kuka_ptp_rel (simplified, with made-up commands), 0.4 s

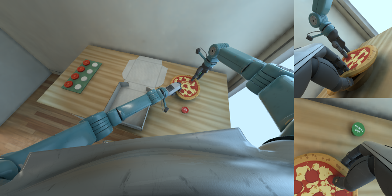R joints 63 42 -69 49 76 -75 65, 517 -377 858, -32 55 -77, 38 -67 -64, 18, tips 15 29 124, 21 60 126, 4 63 125. L joints 37 -9 -71 57 12 -8 17, 439 -241 858, 29 -49 -82, -41 71 -57, 13, tips 16 -30 125, 21 -57 126, 4 -59 125. Torso joints 378. Base. Camera 110 -7 1416, 47 -5 -88, -11 -99 0

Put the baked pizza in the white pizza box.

R: PTP_REL {A1 0.09, A2 0.08, A3 -0.02, A4 0.26, A5 0.00, A6 -0.14, A7 0.19}
R: GRIP(0.0)
R: SET_thumb({thumb_x 0.2, thumb_y 4.5, thumb_z 0.1})
R: SET_index({index_x 0.1, index_y -6.9, index_z -0.6})
R: SET_middle({middle_x 0.0, middle_y -4.8, middle_z 0.1})
L: PTP_REL {A1 0.00, A2 0.22, A3 0.07, A4 0.67, A5 0.01, A6 -0.47, A7 0.02}
L: GRIP(0.0)
L: SET_thumb({thumb_x 0.0, thumb_y -5.3, thumb_z 0.2})
L: SET_index({index_x 0.1, index_y 6.0, index_z -1.0})
L: SET_middle({middle_x 0.0, middle_y 6.4, middle_z -0.3})
